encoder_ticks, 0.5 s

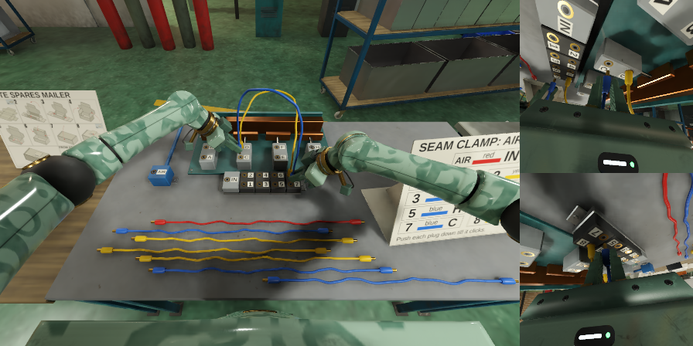R joints 60 44 -75 103 82 -59 13, 495 -107 89, 30 50 -81, -86 51 0, 14. L joints 68 23 -67 63 107 -72 -25, 602 76 108, 16 -56 -81, 96 27 1, 14. Torso joints 393. Base. Head 0 52. Camera 123 0 574, 62 0 -78, 0 -100 0
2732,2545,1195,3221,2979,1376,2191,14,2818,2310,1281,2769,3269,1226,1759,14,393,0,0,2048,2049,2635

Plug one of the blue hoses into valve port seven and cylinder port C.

2733,2547,1195,3224,2979,1374,2194,0,2819,2309,1281,2767,3270,1225,1758,0,393,0,0,2048,2048,2635
